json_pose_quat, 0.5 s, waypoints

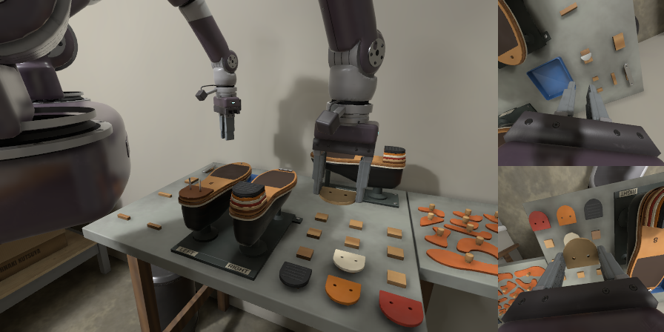R 470 -171 166, -2 1 -100, -52 85 2, 61. L 496 303 178, 0 1 -100, 5 100 1, 24. Base. Camera 107 -452 359, 50 80 -32, 85 -53 -1
{"right": {"position": [0.470, -0.171, 0.166], "rotation": [0.006, 0.270, -0.963, -0.009], "gripper": 0.061}, "left": {"position": [0.496, 0.303, 0.178], "rotation": [0.000, 0.025, 1.000, 0.003], "gripper": 0.024}, "base": [0.000, 0.000, 0.000]}

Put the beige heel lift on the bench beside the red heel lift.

{"right": {"position": [0.533, -0.243, 0.089], "rotation": [0.003, 0.270, -0.963, -0.005], "gripper": 0.051}, "left": {"rotation": [0.000, 0.025, 1.000, 0.002]}}
